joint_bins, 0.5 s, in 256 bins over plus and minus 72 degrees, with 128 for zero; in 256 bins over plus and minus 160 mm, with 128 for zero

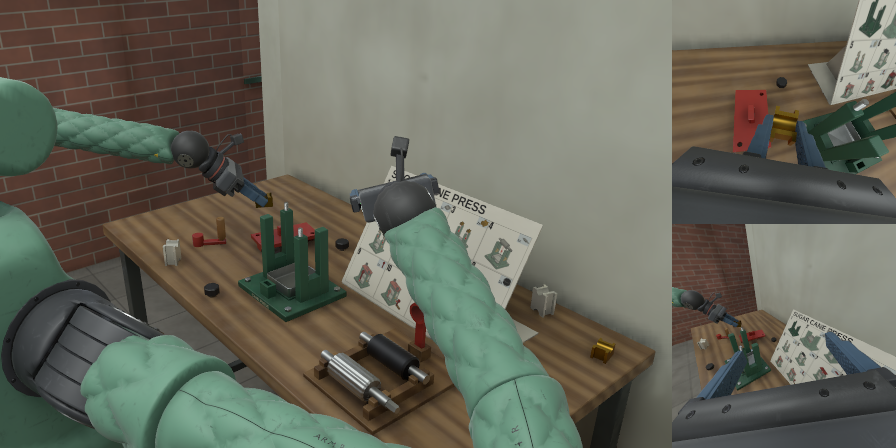R joints 42 91 -24 139 -105 27 16, 609 -308 373, 77 60 -22, 63 -74 22, 110. L joints 107 58 -110 117 -104 34 26, 802 180 168, 56 -52 -65, -68 -73 0, 31. Torso joints 567. Base. Camera -270 -845 784, 73 54 -42, 60 -80 0

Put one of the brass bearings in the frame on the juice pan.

128 128 128 128 128 128 128 255 130 115 138 143 93 167 196 1 127 128 128 128
